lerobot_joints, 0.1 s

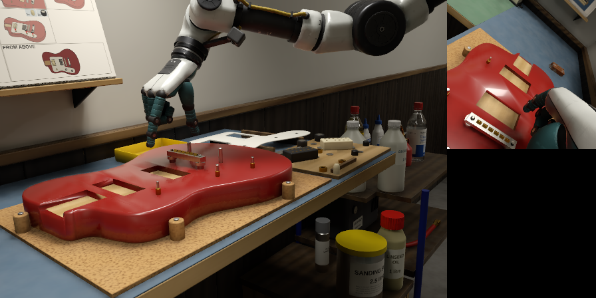R joints 53 12 50 32 -76 -43, 663 -279 103, 0 0 -100, 82 57 0, 65, tips 15 -9 124, 15 100 125, 6 43 74, -10 40 66, -21 39 59. Torso joints 442. Base. Camera 736 479 258, -21 -95 -24, -97 22 -4
{"j1.pos": 52.9, "j2.pos": 11.5, "j3.pos": 50.5, "j4.pos": 31.6, "j5.pos": -75.9, "j6.pos": -42.6, "grip.pos": 68, "thumb_x.pos": 14.6, "thumb_y.pos": -8.6, "thumb_z.pos": 123.9, "index_x.pos": 15.1, "index_y.pos": 99.8, "index_z.pos": 125.2, "middle_x.pos": 5.9, "middle_y.pos": 43.5, "middle_z.pos": 74.5, "ring_x.pos": -9.7, "ring_y.pos": 40.2, "ring_z.pos": 65.6, "little_x.pos": -21.4, "little_y.pos": 39.3, "little_z.pos": 59.5, "t1.pos": 441.9, "forward.pos": 0.0, "left.pos": 0.0, "turn_left.pos": 0.0}

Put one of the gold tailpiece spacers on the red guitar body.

{"j1.pos": 48.8, "j2.pos": 12.1, "j3.pos": 58.0, "j4.pos": 31.8, "j5.pos": -78.5, "j6.pos": -39.9, "grip.pos": 50, "thumb_x.pos": 14.6, "thumb_y.pos": 3.4, "thumb_z.pos": 123.9, "index_x.pos": 15.1, "index_y.pos": 86.8, "index_z.pos": 120.2, "middle_x.pos": 5.7, "middle_y.pos": 43.9, "middle_z.pos": 74.7, "ring_x.pos": -9.7, "ring_y.pos": 40.4, "ring_z.pos": 65.7, "little_x.pos": -21.3, "little_y.pos": 39.6, "little_z.pos": 59.1, "t1.pos": 441.9, "forward.pos": 0.1, "left.pos": 0.0, "turn_left.pos": 0.0}
